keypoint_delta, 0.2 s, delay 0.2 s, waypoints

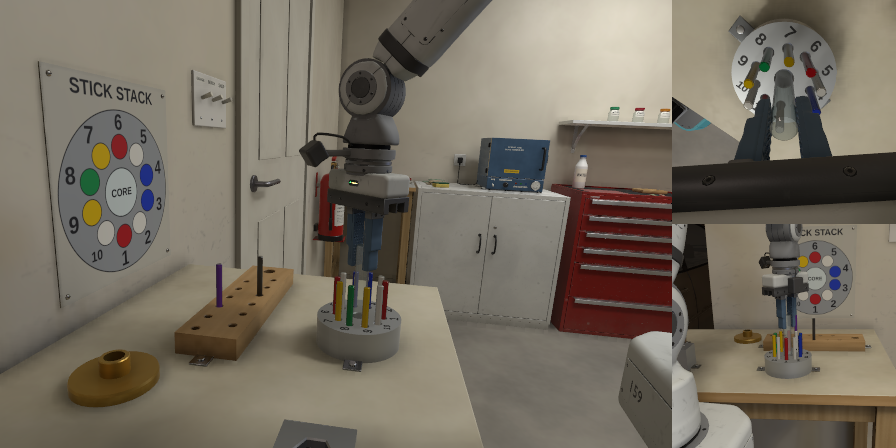R 45 159 547, 0 100 0, -64 0 77, 19. Camera 283, 1 20 98, 100 -5 0

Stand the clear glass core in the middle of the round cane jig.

R500503500487501515512501485
